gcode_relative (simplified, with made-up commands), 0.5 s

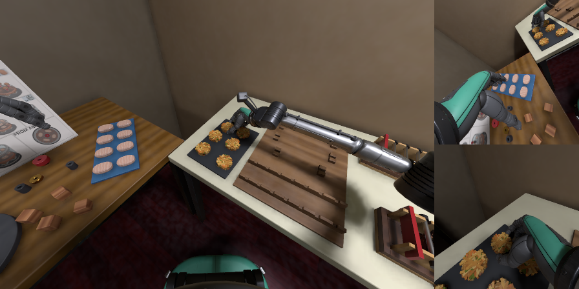R 609 -73 25, 13 58 -80, 98 -21 1, 34, tips 15 12 124, 15 77 125, 6 44 71, -10 40 63, -21 39 57. L 346 394 220, 0 -1 -100, -90 43 0, 96, tips 15 12 123, 21 -106 124, 4 -106 125, -13 -107 122, -28 -104 102. Base. Camera 143 -3 424, 67 -2 -74, -3 -100 0

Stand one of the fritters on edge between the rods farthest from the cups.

T1 G91 G1 X-0.9 Y-1.8 Z22.2 A0.0 B0.0 C0.0 S18.6
T1 M100 (middle) 0.0 0.0 -2.5
T1 M100 (ring) 0.1 0.8 -2.2
T1 M100 (little) -0.9 1.0 -0.5
